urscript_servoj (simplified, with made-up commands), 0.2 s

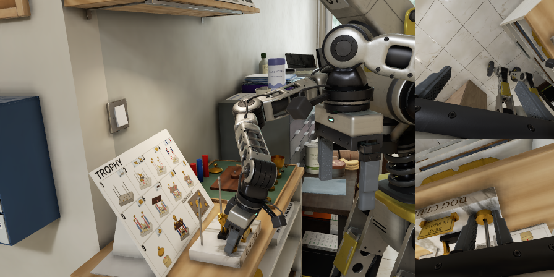R joints 76 -1 -103 78 59 -86 -58, 456 32 46, 31 -22 -93, 59 81 1, 27. L joints 138 77 -118 117 -72 102 -140, 342 344 305, 0 0 -100, 0 -100 0, 110. Torso joints 436. Base. Camera 629 843 535, -15 -96 -25, -98 17 -6
right: servoj([1.3349, -0.0249, -1.7972, 1.3672, 1.0369, -1.5038, -1.0050])
right: rq_move(192)
left: servoj([2.4013, 1.3416, -2.0519, 2.0455, -1.2611, 1.7847, -2.4471])
left: rq_move(0)
set_torso([0.436])
set_base([0.000, 0.000, 0.0000])

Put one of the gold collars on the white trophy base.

right: rq_move(157)
set_base([0.000, 0.000, -0.0002])
